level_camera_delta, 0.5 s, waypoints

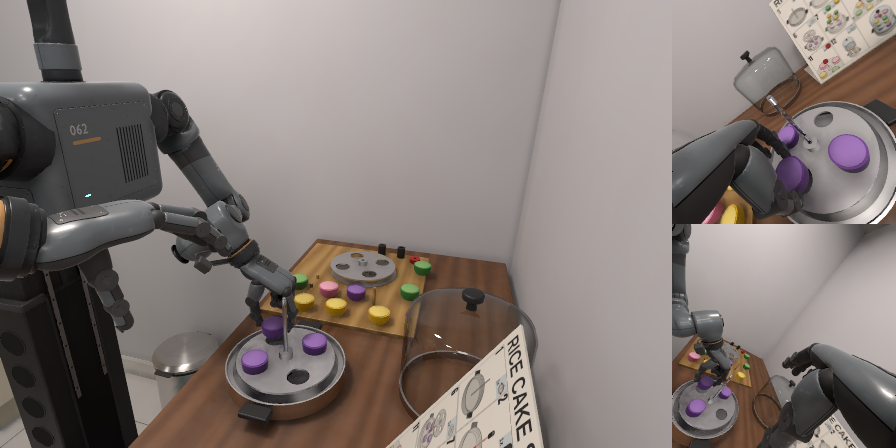R -183 212 391, 35 86 37, 60 -50 62, 96, tips 17 -13 122, 29 106 123, 6 107 125, -18 107 121. L -113 463 676, 1 100 1, -99 1 15, 28, tips 17 -14 124, 26 -73 125, 6 -45 64, -13 -42 57. Base. Camera 544, 0 35 94, 100 -1 0

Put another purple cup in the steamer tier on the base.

R500500500 L501503500500502500485t502489499i499510498m500500500r500501501 B500500500
